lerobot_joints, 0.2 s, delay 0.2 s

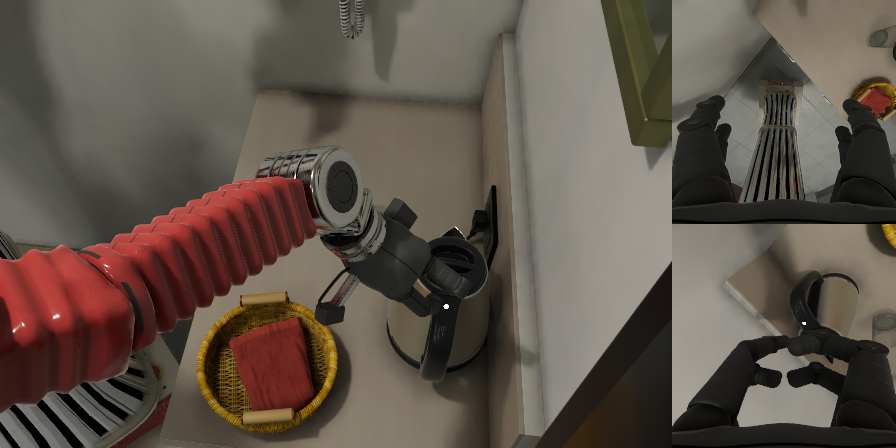R joints 96 86 -118 102 -127 50 114, 482 -607 276, 46 -30 -84, -8 92 -37, 0, tips 0 0 147, 18 11 108, -18 11 108, -18 -11 108. L joints 110 10 -106 89 -70 78 -15, 470 -31 423, 0 0 -100, 0 -100 0, 126, tips 18 74 147, 18 -74 147, -18 -74 147, -18 74 147. Torso joints 599. Camera 181 -841 900, 36 49 -80, 80 -60 0
{"right_j1.pos": 95.9, "right_j2.pos": 85.9, "right_j3.pos": -117.7, "right_j4.pos": 101.7, "right_j5.pos": -127.0, "right_j6.pos": 50.1, "right_j7.pos": 113.7, "right_grip.pos": 0, "right_thumb_x.pos": 0.5, "right_thumb_y.pos": -0.1, "right_thumb_z.pos": 146.7, "right_index_x.pos": 18.4, "right_index_y.pos": 11.3, "right_index_z.pos": 108.0, "right_middle_x.pos": -18.4, "right_middle_y.pos": 11.0, "right_middle_z.pos": 108.0, "right_ring_x.pos": -18.4, "right_ring_y.pos": -11.0, "right_ring_z.pos": 108.0, "left_j1.pos": 109.8, "left_j2.pos": 9.5, "left_j3.pos": -106.1, "left_j4.pos": 89.3, "left_j5.pos": -70.2, "left_j6.pos": 78.2, "left_j7.pos": -15.0, "left_grip.pos": 100, "left_thumb_x.pos": 18.4, "left_thumb_y.pos": 74.0, "left_thumb_z.pos": 146.6, "left_index_x.pos": 18.4, "left_index_y.pos": -74.1, "left_index_z.pos": 146.5, "left_middle_x.pos": -18.4, "left_middle_y.pos": -74.1, "left_middle_z.pos": 146.5, "left_ring_x.pos": -18.4, "left_ring_y.pos": 74.1, "left_ring_z.pos": 146.5, "t1.pos": 599.0}

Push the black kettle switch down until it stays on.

{"right_j1.pos": 97.9, "right_j2.pos": 89.1, "right_j3.pos": -114.5, "right_j4.pos": 106.3, "right_j5.pos": -125.6, "right_j6.pos": 55.5, "right_j7.pos": 111.4, "right_grip.pos": 0, "right_thumb_x.pos": 0.5, "right_thumb_y.pos": -0.3, "right_thumb_z.pos": 146.7, "right_index_x.pos": 18.4, "right_index_y.pos": 11.1, "right_index_z.pos": 107.9, "right_middle_x.pos": -18.4, "right_middle_y.pos": 11.3, "right_middle_z.pos": 108.7, "right_ring_x.pos": -18.4, "right_ring_y.pos": -11.4, "right_ring_z.pos": 107.8, "left_j1.pos": 109.8, "left_j2.pos": 9.5, "left_j3.pos": -106.1, "left_j4.pos": 89.2, "left_j5.pos": -70.2, "left_j6.pos": 78.2, "left_j7.pos": -15.0, "left_grip.pos": 100, "left_thumb_x.pos": 18.4, "left_thumb_y.pos": 74.0, "left_thumb_z.pos": 146.6, "left_index_x.pos": 18.4, "left_index_y.pos": -74.1, "left_index_z.pos": 146.5, "left_middle_x.pos": -18.4, "left_middle_y.pos": -74.1, "left_middle_z.pos": 146.5, "left_ring_x.pos": -18.4, "left_ring_y.pos": 74.1, "left_ring_z.pos": 146.5, "t1.pos": 599.0}
